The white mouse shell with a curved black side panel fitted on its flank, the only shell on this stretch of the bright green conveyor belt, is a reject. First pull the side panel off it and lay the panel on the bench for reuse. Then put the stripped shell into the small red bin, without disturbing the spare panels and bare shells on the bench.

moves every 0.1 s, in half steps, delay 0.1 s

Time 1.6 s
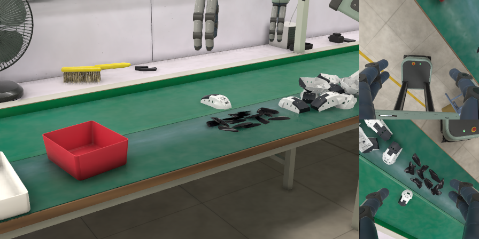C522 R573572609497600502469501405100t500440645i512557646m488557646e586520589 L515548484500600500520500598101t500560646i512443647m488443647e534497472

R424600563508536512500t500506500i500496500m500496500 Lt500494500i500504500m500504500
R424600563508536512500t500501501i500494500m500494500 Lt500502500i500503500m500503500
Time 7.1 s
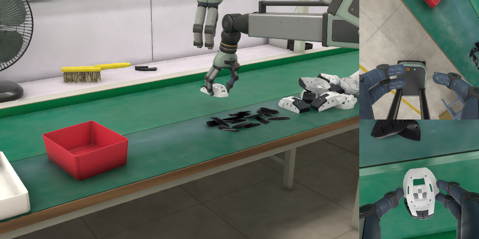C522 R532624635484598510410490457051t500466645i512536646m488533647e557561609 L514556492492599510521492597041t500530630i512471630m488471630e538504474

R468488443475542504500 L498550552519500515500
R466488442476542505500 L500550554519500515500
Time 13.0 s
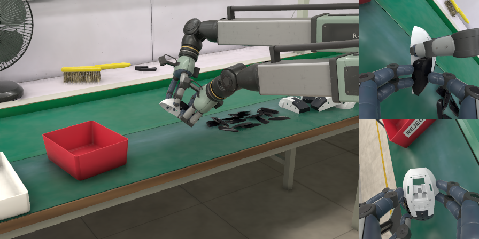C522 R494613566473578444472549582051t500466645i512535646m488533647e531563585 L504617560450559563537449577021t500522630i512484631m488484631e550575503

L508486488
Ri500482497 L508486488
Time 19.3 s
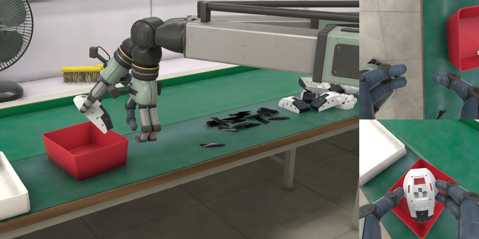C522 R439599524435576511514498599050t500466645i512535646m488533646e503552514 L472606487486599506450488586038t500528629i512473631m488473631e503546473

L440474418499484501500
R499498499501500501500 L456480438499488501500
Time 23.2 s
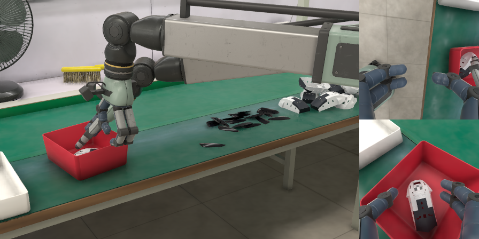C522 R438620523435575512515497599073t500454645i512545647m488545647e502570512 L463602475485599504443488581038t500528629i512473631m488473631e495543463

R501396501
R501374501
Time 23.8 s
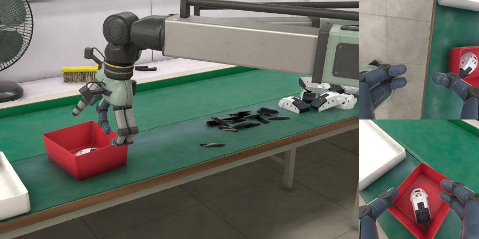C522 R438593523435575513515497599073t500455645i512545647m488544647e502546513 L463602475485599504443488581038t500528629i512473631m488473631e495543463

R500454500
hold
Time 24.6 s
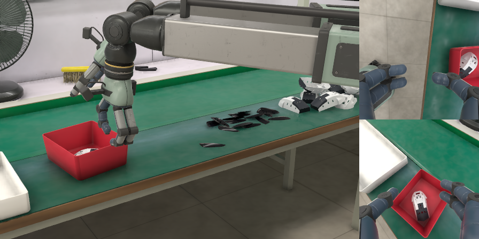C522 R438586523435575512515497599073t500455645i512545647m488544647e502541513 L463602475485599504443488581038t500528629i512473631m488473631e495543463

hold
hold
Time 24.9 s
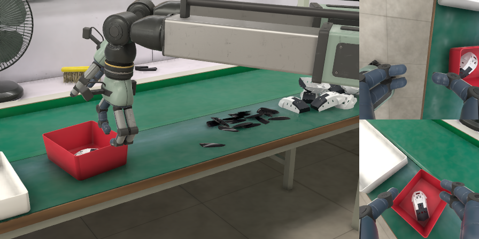C522 R438586523435575512515497599073t500455645i512545647m488544647e502541513 L463602475485599504443488581038t500528629i512473631m488473631e495543463

done
